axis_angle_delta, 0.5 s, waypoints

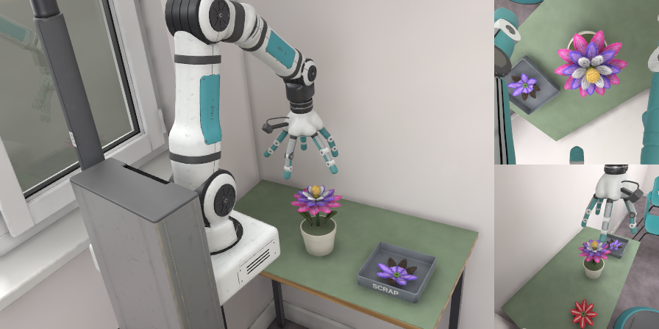R 475 51 341, 0 0 -100, 100 6 0, 157, tips 0 -89 148, 106 -34 135, 50 69 150, -51 70 148, -112 -36 130. Base. Camera -497 -713 1017, 61 63 -48, 66 -74 -12

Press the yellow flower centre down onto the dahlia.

position: -1.3 -0.1 0.8; rotation: -0.11 0.99 -0.03 0.4; gripper: 15.8; thumb: 0.0 -0.2 -0.1; index: 0.4 -0.1 -0.4; middle: 0.3 0.4 -0.3; ring: -0.2 0.3 -0.2; little: -0.1 -0.1 -0.1
base: 0.0 0.0 0.0
